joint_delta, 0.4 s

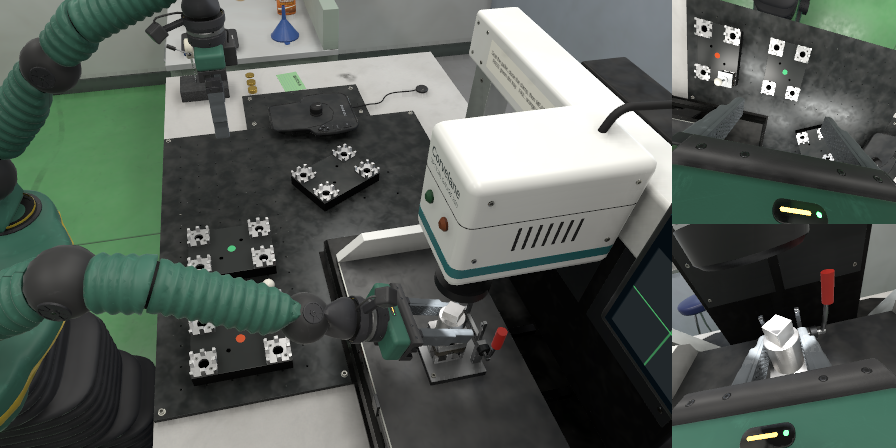R joints 13 54 4 60 107 10 66, 868 -310 1076, 94 1 -34, 0 -100 0, 41. L joints -7 36 2 31 -1 113 8, 542 132 1231, 0 0 -100, 0 100 0, 110. Torso joints 609. Base. Camera 573 -730 1775, 16 69 -71, 98 -21 1

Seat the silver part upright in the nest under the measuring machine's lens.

R493502485506539509470461 L500497500504500498500500 B500500500
